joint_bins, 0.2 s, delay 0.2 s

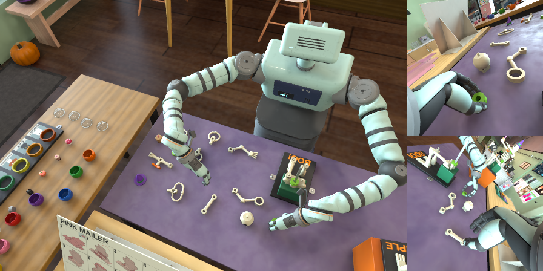R joints 83 66 -46 82 132 -88 -12, 616 -220 154, 0 -1 -100, 34 94 0, 21, tips 13 22 105, 18 56 106, 4 56 106. L joints 78 51 -61 85 103 -54 27, 620 79 17, -20 -28 -94, -80 60 -1, 22, tips 14 -22 105, 18 -57 105, 3 -57 107. Torso joints 127. Base. Camera 1005 32 1098, -49 -28 -82, -41 91 -7

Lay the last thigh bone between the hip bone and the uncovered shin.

123 116 127 118 122 131 115 90 128 128 128 128 128 128 128 128 128 138 135 130 136 136 118 139 28 127 134 129 127 124 130 128 128 128 128 128 128 128
